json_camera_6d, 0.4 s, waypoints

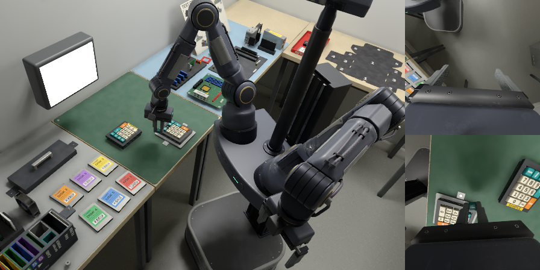R -188 -23 1371, -12 70 71, -98 -19 2, 17. L 174 250 763, -11 69 71, 42 68 -60, 110. Base. Camera 1054, 11 -69 -71
{"right": {"position": [-0.188, -0.023, 1.371], "rotation": [-0.150, 0.690, -0.708, -0.982, -0.189, 0.025], "gripper": 0.017}, "left": {"position": [0.174, 0.250, 0.763], "rotation": [0.900, -0.234, 0.369, 0.422, 0.684, -0.596], "gripper": 0.110}, "base": [0.000, 0.000, 0.000]}

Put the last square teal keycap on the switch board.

{"right": {"position": [-0.155, -0.059, 1.420], "rotation": [-0.526, 0.565, -0.635, -0.843, -0.447, 0.301], "gripper": 0.013}, "left": {"position": [0.174, 0.250, 0.763], "rotation": [0.900, -0.234, 0.369, 0.422, 0.683, -0.596], "gripper": 0.110}, "base": [0.000, 0.000, 0.000]}
